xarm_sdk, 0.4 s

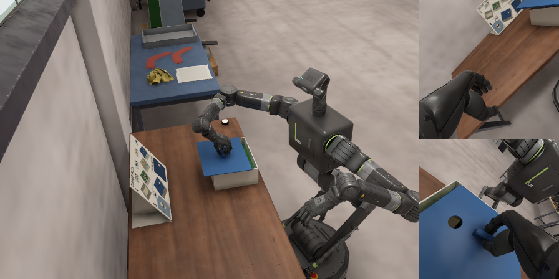R 409 -239 166, 2 1 -100, -97 26 -1, 13, tips 15 31 124, 24 59 126, 7 60 125, -10 43 56, -22 42 51. L 310 388 214, 0 0 -100, -90 44 0, 40, tips 15 -19 125, 21 -74 125, 4 -75 125, -12 -75 121, -28 -76 109. Base. Camera 1015 1189 1356, -29 -76 -58, -91 40 -7
right.set_servo_cartesian([409.2, -238.7, 165.9, -179.2, 1.0, -104.8])
right.set_gripper_position(116)
right.move_thumb(15.4, 31.4, 124.3)
right.move_index(24.2, 59.2, 126.0)
right.move_middle(6.7, 59.7, 125.5)
right.move_ring(-9.8, 42.9, 55.9)
right.move_little(-21.9, 41.7, 51.1)
left.set_servo_cartesian([310.2, 388.2, 213.8, 180.0, -0.2, -116.0])
left.set_gripper_position(358)
left.move_thumb(14.8, -19.1, 124.7)
left.move_index(21.3, -74.4, 125.3)
left.move_middle(4.0, -74.5, 125.0)
left.move_ring(-12.3, -74.6, 121.4)
left.move_little(-27.8, -76.4, 108.7)
base.move(0.0, 0.0, 0.0)

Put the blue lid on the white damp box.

right.set_servo_cartesian([355.1, -264.8, 162.9, -178.0, 2.0, -105.6])
right.set_gripper_position(0)
right.move_thumb(17.4, 46.4, 119.4)
right.move_index(22.4, 49.9, 122.9)
right.move_middle(6.1, 52.7, 122.4)
right.move_ring(-9.9, 43.2, 55.8)
right.move_little(-21.5, 41.7, 51.1)
left.set_servo_cartesian([309.3, 387.7, 214.3, 180.0, -0.2, -116.0])
left.move_middle(3.8, -75.1, 125.1)
left.move_little(-28.5, -76.4, 109.2)
base.move(0.0, -0.2, 0.0)
